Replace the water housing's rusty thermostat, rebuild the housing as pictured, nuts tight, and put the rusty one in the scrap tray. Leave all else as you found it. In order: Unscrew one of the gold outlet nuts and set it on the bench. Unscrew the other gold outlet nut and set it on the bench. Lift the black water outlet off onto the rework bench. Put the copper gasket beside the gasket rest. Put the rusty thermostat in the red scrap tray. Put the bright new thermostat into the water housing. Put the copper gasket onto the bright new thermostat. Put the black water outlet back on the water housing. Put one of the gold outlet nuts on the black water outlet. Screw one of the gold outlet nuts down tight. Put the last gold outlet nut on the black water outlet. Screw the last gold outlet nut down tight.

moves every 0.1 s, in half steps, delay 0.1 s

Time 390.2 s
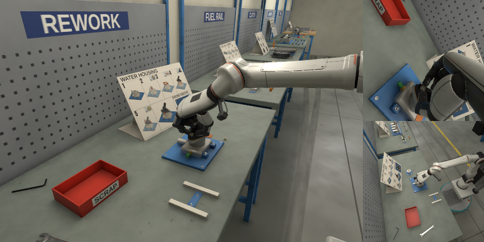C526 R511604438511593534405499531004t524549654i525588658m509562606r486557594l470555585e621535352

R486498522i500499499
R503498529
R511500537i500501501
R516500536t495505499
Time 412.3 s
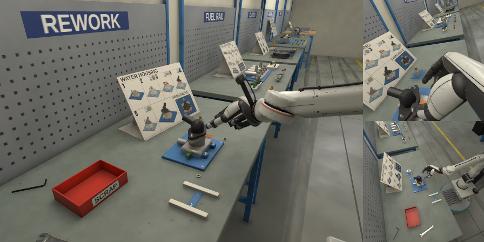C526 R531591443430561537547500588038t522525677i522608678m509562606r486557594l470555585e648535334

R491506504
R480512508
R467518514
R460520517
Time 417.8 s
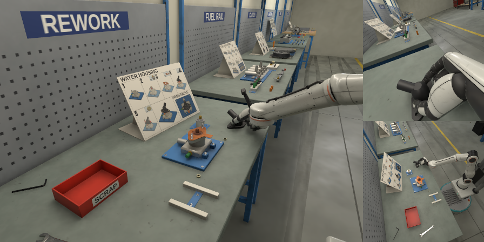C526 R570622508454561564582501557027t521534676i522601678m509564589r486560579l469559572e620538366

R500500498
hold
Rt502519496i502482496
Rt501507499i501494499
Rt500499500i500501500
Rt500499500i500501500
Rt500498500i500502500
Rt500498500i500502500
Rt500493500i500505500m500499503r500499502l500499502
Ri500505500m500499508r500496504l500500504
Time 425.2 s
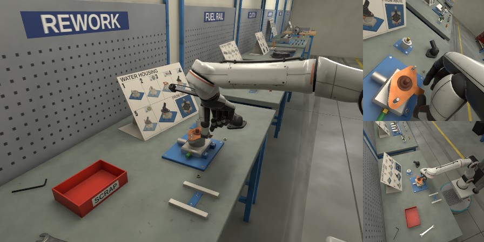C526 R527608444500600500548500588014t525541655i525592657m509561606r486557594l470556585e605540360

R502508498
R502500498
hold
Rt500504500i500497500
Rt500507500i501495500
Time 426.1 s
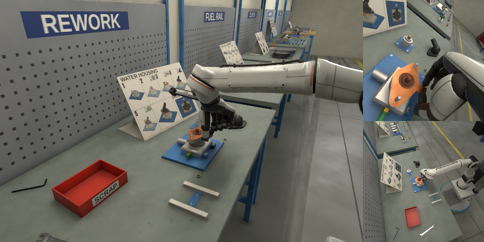C526 R527610444500600500548500588006t525547655i526587657m509561605r486557594l470556585e605540360

R502500500t500503499i500497498l500500499
Rt500505499i500497498m500500498r500500498l500500498
Rt500506498i500497498m500500496r500501497l500500497
Rt500504499r500501496
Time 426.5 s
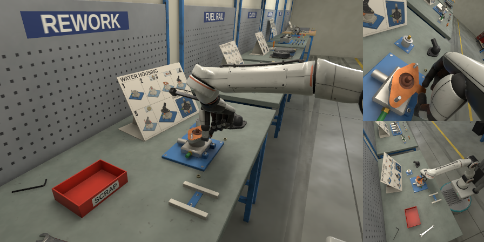C526 R527610444500600500548500588006t524546654i525584656m509561604r486557593l470556584e605540360

Rm500500497l500500498
hold
hold
R502492500
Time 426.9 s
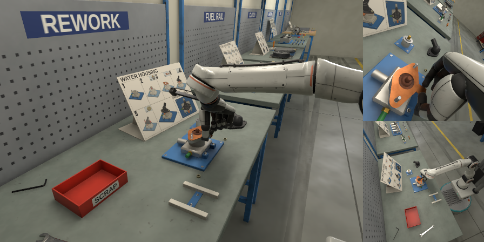C526 R527610444500600500548500588005t524546654i525584656m509562601r486558590l469556581e605540360

R500482500
R500476500
R500474500
R502472500
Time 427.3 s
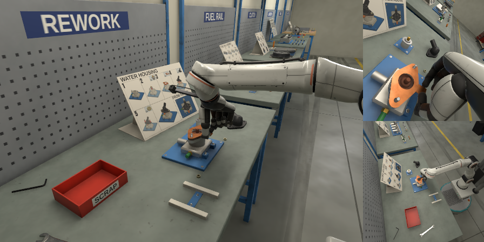C526 R527607444500600500548500588005t524546654i525584656m509562601r486558590l469556581e605540360

R502472500
R502474500
R502478500
R502486500
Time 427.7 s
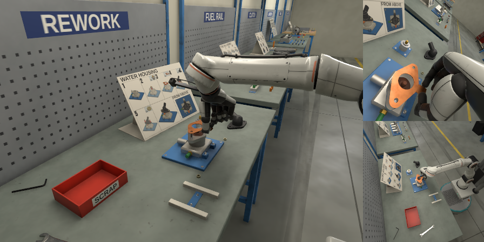C526 R527602444500600500548500588005t524546654i525584656m509562601r486558590l469556581e605540360

R502494498
hold
hold
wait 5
R507492485
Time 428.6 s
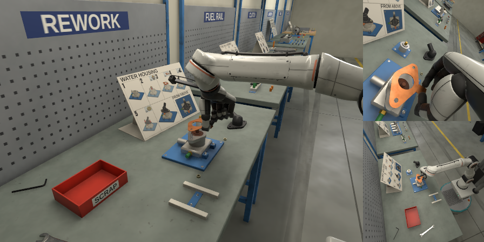C526 R527600444500600500548500588005t524546654i525584656m509562601r486558590l469556581e604540360

R512488468
R512486447
R512492429
R509498410
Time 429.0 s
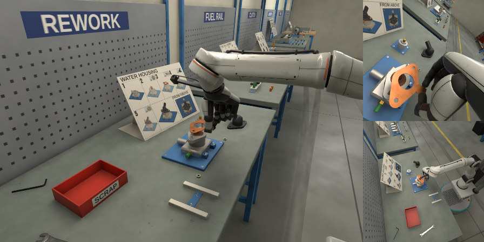C526 R529598434500600500548500588005t524546654i525584656m509562601r486558590l469556581e610538355

R505504399
R503506397
R504508395498502500500
R505508391
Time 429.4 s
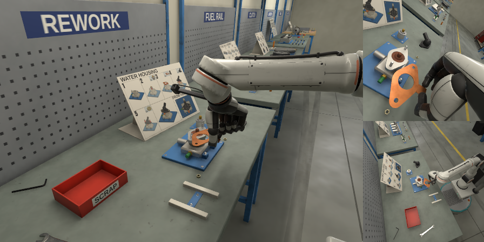C526 R530599414499600501548499588005t524546654i525584656m509562601r486558590l469556581e616536349

R506510395t501504498
R504514395
R501524398
R497544410
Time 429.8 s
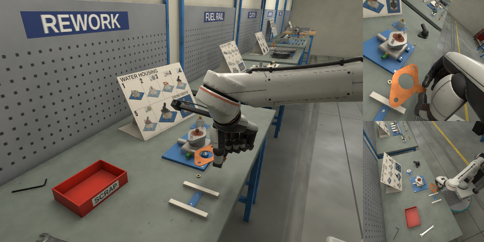C526 R530602390499600501549499587005t524547654i525584656m509562601r486558590l469556581e621534345

R492564427
R489578449
R490578469
R493564482
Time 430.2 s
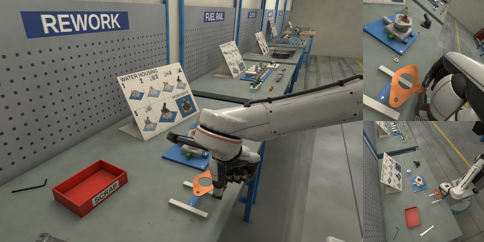C526 R528617376500600501549499587005t524547654i525584656m509562601r486558590l469556581e619535343

R496540491
R499528496
R502522500
R502512500
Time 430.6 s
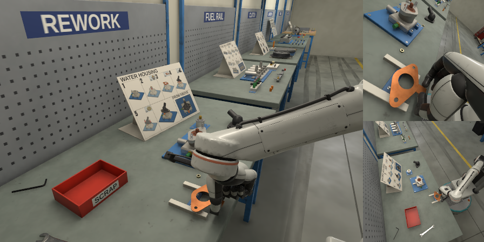C526 R527626374500600500549500587005t524547654i525584656m509562601r486558590l469556581e616535343

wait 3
R502498502
hold
R502498502
R501498504
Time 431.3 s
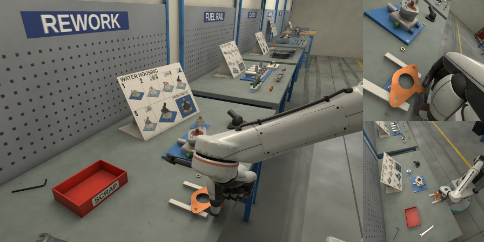C526 R527627374500600500549500587005t524547654i525584656m509562601r486558590l469556581e615535343

hold
hold
hold
Rt501502500i500498500
Rt500501500i500499500
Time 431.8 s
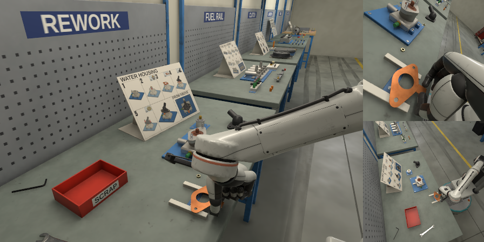C526 R527627374499600500549500587005t524547654i525584656m509562601r486558590l469556581e615535343

Rt500499500i500501500
Rt500498500i500502500
Rt500497500i499503500
Rt500496500i499504500
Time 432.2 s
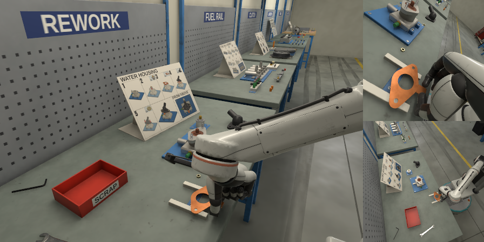C526 R527627374499600500549500587007t524545655i525585657m509561601r486558590l469556581e615535343

Rt500496500
Rt500498500i499504500m500500501r500500501l500500501
R502500500t501500500m500500503r500500503l500500502
Ri500502500
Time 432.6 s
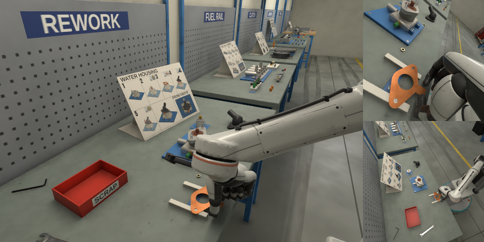C526 R527627374499600500549500587013t524541655i525589657m509561601r486558590l469556582e615535343

R502492500t500501500m500500503r500500503l501500502
R502480500
R504466503m500501502r500499501
R505456507l500500501
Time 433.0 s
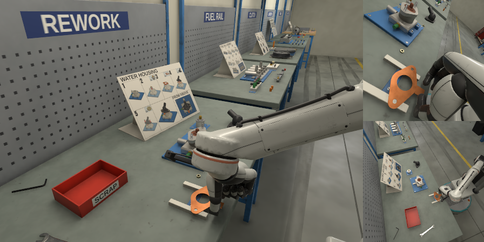C526 R527623374499600500549501587012t524542655i525591657m509561605r486558593l470556584e617535343

R508448514
R511442518
R511446518
R508460514
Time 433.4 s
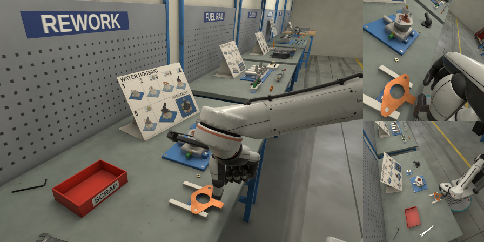C526 R529613377499600500548501587013t524542655i525591657m509562605r486557594l469556585e620535343

R504478509
hold
R502498500500502500500
hold
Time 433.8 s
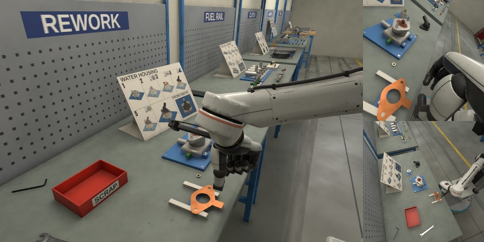C526 R529609379499600500549501587013t524542655i525591657m509562605r486557594l469556585e621534344

hold
hold
hold
R502500500
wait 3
Rt500499502i499502503
Rt500492510i497513513
Rt500472521i496534521
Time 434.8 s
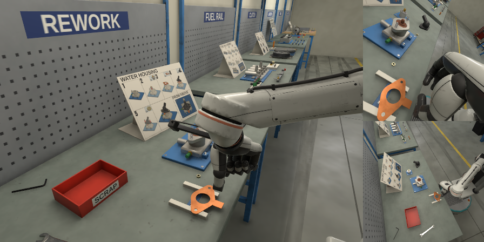C526 R529609379499600500549501587013t524542655i525591657m509562605r486557594l469556585e621534344

Rt501454520i496548516
Rt499457511i500540505
Rt497469500
Ri502508498
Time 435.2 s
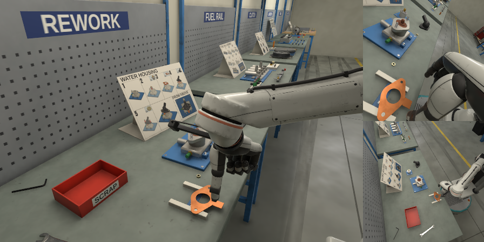C526 R529609379499600500549501587087t524494678i520643677m509562605r486557594l469556585e621534344

Rt498493498
hold
R502498502t500506501i500491502
R504490513503500505500t500511501i499485502
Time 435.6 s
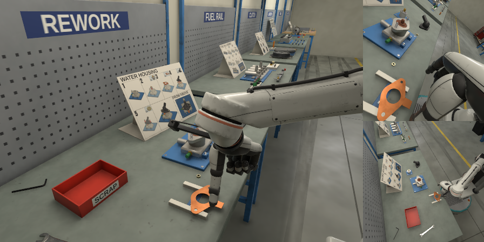C526 R529609379499600500549501587100t521484675i522648676m509562605r486557594l469556585e621534344

R505482525506500511500t500512501i499483501
R507474536507498516500t500512500i500488500
R508470542509498516500t500512500i500489500
R508470544509500516500t500512500i500488500
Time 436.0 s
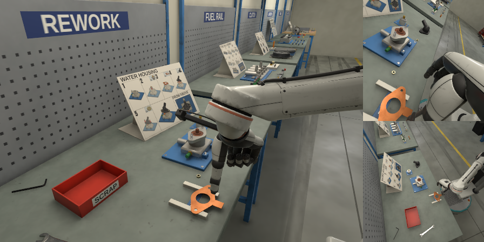C526 R530604385491599504548501588074t521500677i521629678m509562605r486557594l469556585e626534344

R506472544511500518500t500512500i500488500
R508472544511500518500t500512500i500488500
R508472542511500518500t500511500i500488500
R507474546511500518500t500510500i500488500
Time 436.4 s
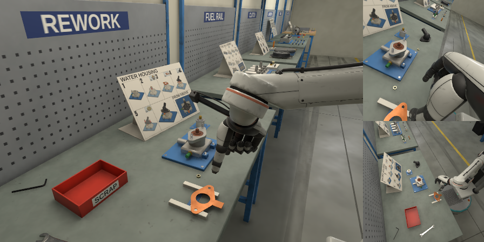C526 R530598395477597511548501588052t521515677i521613678m509562605r486557594l469556585e634534343

R505478546511500518500t500510500i500488500
R507482550513502519500t500510500i500488500
R507486550513502519500t500510500i500488500
R507490550513500519500t500510500i500489500
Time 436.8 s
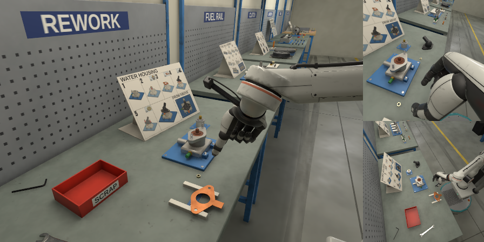C526 R531594406464592518548501588032t521527677i521599678m509562605r486557594l469556585e642534341

R506494552513500519500t500511500i500494500
R504498552513500519500t500511500i500496500
R504502552510500520500t500502499i500495499
R506506554510500520500t501510497i502486496m500500497r500501497l501500497
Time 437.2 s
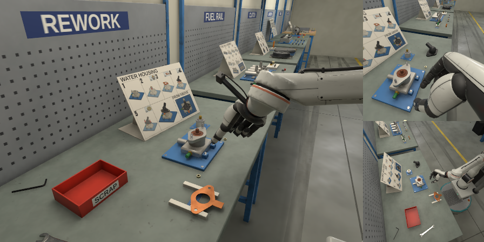C526 R530592418452584525547501588015t522540677i522590678m509562605r486557594l469556585e647535339

R506508552513500519500t500503500i500499500m500499500r499500500l501500500
R505510550513502517500t500506499i500496499m500500499r500500499l501500499
R502512551511502518500t501513497i502490497m500500497r500501497l500500498
R502512553511500518500t499499501i499505501m500500501r500500501l500500501
